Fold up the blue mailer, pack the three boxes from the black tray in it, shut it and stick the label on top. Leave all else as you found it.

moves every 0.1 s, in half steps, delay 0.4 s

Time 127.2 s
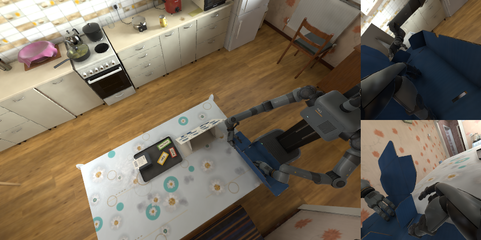C564 R604836351562542434432487428046t517503624i527588625m506543575r487540567e671804428 L646846303494600497553501415096t517513622i529394623m506393625r482393621e747801276

R505500545505494535500t500501500i501505500m500500501r500500501
R505500545507494535500
R504500545508496533500t500498500
R506500543506496533500i500501500
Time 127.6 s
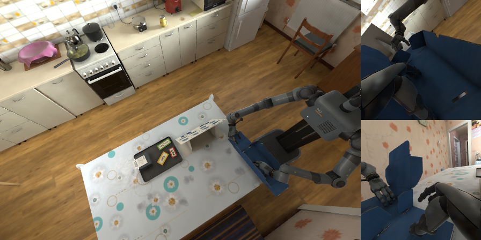C564 R605836362550561439439474425040t517506624i527582625m506544574r487540566e677808438 L646846303494600497553501415096t517513622i529394623m506393625r482393621e747801276

R505500545505496535500e528502542
R505502545507496535500
R505502545508496533500
R508502544508496533500
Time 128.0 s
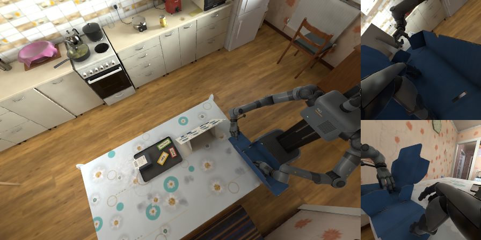C564 R606836372533576444450463421040t517507624i527585625m506544575r487540567e683810447 L646846303494600497553501415096t517513622i529394623m506393625r482393621e747801276

R508502544507496535500
R505502545507494535500
R505502545506494533500
R506504543506496533500 Lm500509502
